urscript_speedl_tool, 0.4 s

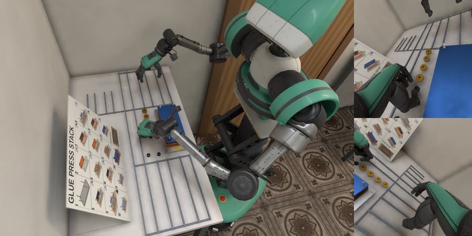R -78 829 900, 1 100 0, -94 1 -34, 73, tips 15 3 124, 24 91 126, 7 91 125, -10 40 66, -22 39 59. L -62 925 630, 4 99 12, 86 3 -51, 11, tips 17 -29 107, 18 -65 108, 6 -43 74, -10 -40 66, -21 -39 59. Base. Camera 948, 5 78 62, 100 -6 0

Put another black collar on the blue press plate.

speedl(in_tool([0.000, 0.000, 0.000, 0.00, 0.00, 0.00]), a=5) # right
rq_move(60) # right
set_thumb([0.000, 0.000, 0.000]) # right
set_index([0.000, 0.000, 0.000]) # right
set_middle([0.000, 0.000, 0.000]) # right
set_ring([0.000, 0.000, 0.000]) # right
set_little([0.000, 0.000, 0.000]) # right
speedl(in_tool([-0.003, 0.000, 0.014, 0.00, 0.00, -0.02]), a=5) # left
rq_move(227) # left
set_thumb([0.000, 0.000, 0.000]) # left
set_index([0.000, 0.000, 0.000]) # left
set_middle([0.000, 0.000, 0.000]) # left
set_ring([0.000, 0.000, 0.000]) # left
set_little([0.000, 0.000, 0.000]) # left
set_base([0.000, 0.000, 0.000])
